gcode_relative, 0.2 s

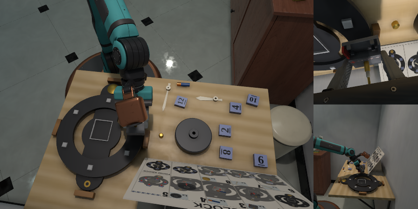R 9 -506 85, -24 -54 -80, 91 -42 1, 57. Base. Camera -25 -801 741, 16 44 -88, 92 -40 -3

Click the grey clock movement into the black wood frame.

G91 G1 X-43.4 Y19.1 Z-3.0 A-0.3 B0.1 C-3.2 S46.9
